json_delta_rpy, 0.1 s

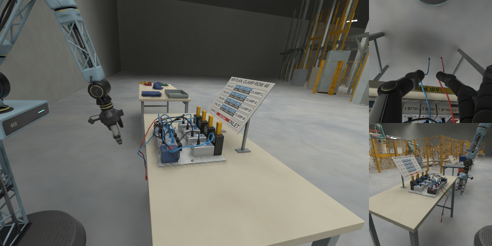R 550 61 914, 22 11 -97, -19 98 7, 27, tips 0 -26 176, 30 123 158, 0 24 178, -30 122 159. Base. Camera 681 -839 1309, 24 92 -32, 97 -23 5

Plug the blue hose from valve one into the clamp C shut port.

{"arm": {"position": {"x": -3.1, "y": 8.2, "z": -23.7}, "rotation": {"roll": 0.1, "pitch": 0.4, "yaw": -0.8}}}
